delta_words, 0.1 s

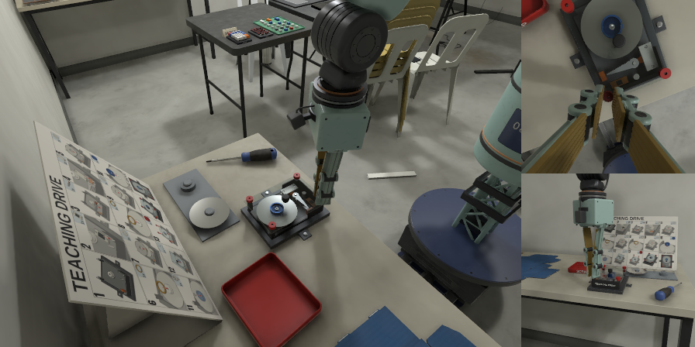R 126 506 479, 0 100 -1, -3 1 100, 15. Base. Camera 1360, -2 68 73, 100 3 0

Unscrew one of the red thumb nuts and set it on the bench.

R right 0 ccw 9 close 6 B500500500
